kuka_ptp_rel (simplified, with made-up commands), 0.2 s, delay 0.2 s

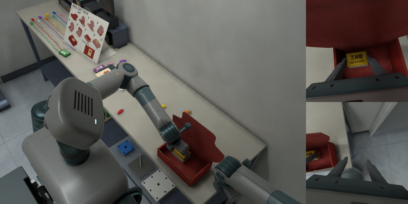R joints 99 54 -118 137 -114 72 -72, 474 -256 990, 21 0 -98, -34 -94 -7, 74. L joints 76 21 -107 115 -134 81 -77, 546 35 884, 38 0 -93, -1 -100 0, 79. Torso joints 809. Base. Camera -39 -393 1988, 46 51 -73, 74 -67 1

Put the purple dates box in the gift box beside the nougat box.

R: PTP_REL {A1 -0.06, A2 -1.10, A3 0.07, A4 -0.20, A5 2.36, A6 -0.18, A7 -1.55}
L: PTP_REL {A1 3.04, A2 2.48, A3 2.52, A4 4.56, A5 5.39, A6 2.11, A7 0.64}
L: GRIP(90.5)
